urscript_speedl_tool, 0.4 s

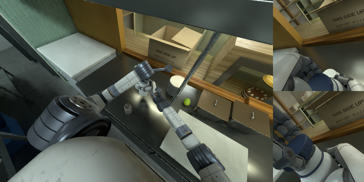R 36 495 414, -83 29 49, 50 -2 87, 47, tips 15 16 123, 22 77 124, 5 80 125, -11 85 121, -26 89 109. L 54 408 397, 8 98 16, 6 16 -99, 51, tips 16 -14 124, 21 -79 125, 4 -81 125, -12 -75 122, -27 -76 109. Head 37 54. Camera 650, 0 81 58, 100 0 0

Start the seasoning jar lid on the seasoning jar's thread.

speedl(in_tool([0.000, 0.000, 0.000, 0.00, 0.00, 0.00]), a=5) # right
rq_move(169) # right
set_thumb([0.000, 0.000, 0.000]) # right
set_index([0.000, 0.000, 0.000]) # right
set_middle([0.000, 0.000, 0.000]) # right
set_ring([0.000, 0.000, 0.000]) # right
set_little([0.000, 0.000, 0.000]) # right
speedl(in_tool([-0.006, 0.001, 0.024, 0.08, 0.09, -0.01]), a=5) # left
rq_move(159) # left
set_thumb([0.000, 0.000, 0.000]) # left
set_index([0.000, 0.000, 0.000]) # left
set_middle([0.000, 0.000, 0.000]) # left
set_ring([0.000, 0.000, 0.000]) # left
set_little([0.000, 0.000, 0.000]) # left
set_head([0.00, 0.00])
